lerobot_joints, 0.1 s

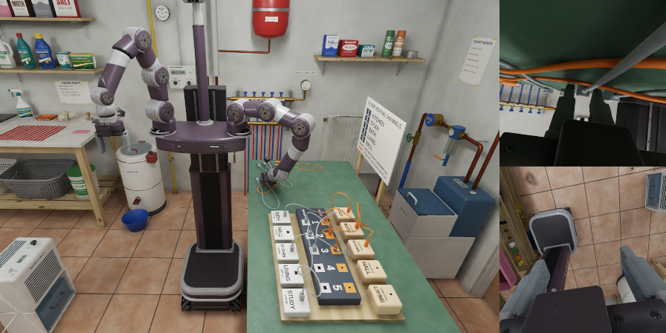R joints 31 -2 14 128 0 40 -31, 285 -324 319, 0 0 -100, 0 -100 0, 94. L joints 60 79 13 113 -58 38 26, 4 324 21, -76 -29 -57, 36 -93 0, 22. Torso joints 897. Base. Camera 1333 228 823, -88 1 -48, 0 100 1
{"right_j1.pos": 31.1, "right_j2.pos": -1.8, "right_j3.pos": 13.7, "right_j4.pos": 128.1, "right_j5.pos": 0.0, "right_j6.pos": 40.0, "right_j7.pos": -31.2, "right_grip.pos": 100, "left_j1.pos": 60.3, "left_j2.pos": 79.0, "left_j3.pos": 12.9, "left_j4.pos": 113.2, "left_j5.pos": -57.7, "left_j6.pos": 37.8, "left_j7.pos": 26.1, "left_grip.pos": 24, "t1.pos": 896.7, "forward.pos": 0.0, "left.pos": 0.0, "turn_left.pos": 0.0}

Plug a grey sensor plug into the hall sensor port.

{"right_j1.pos": 31.2, "right_j2.pos": -1.7, "right_j3.pos": 13.8, "right_j4.pos": 128.1, "right_j5.pos": 0.0, "right_j6.pos": 39.7, "right_j7.pos": -31.1, "right_grip.pos": 100, "left_j1.pos": 60.4, "left_j2.pos": 79.1, "left_j3.pos": 13.3, "left_j4.pos": 113.1, "left_j5.pos": -58.5, "left_j6.pos": 37.4, "left_j7.pos": 27.0, "left_grip.pos": 21, "t1.pos": 897.2, "forward.pos": 0.0, "left.pos": 0.0, "turn_left.pos": 0.0}
